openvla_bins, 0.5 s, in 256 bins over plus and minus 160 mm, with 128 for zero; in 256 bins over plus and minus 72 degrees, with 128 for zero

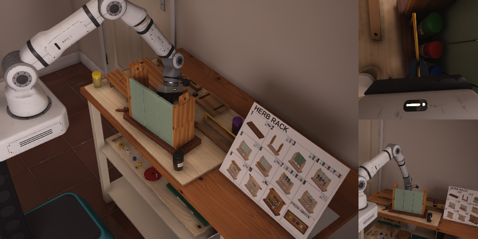R -47 -23 1933, -10 98 19, -65 8 -75, 7. Base. Camera 1310, 0 -76 -65

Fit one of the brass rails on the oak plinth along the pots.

128 134 133 128 128 128 0 128 128 128
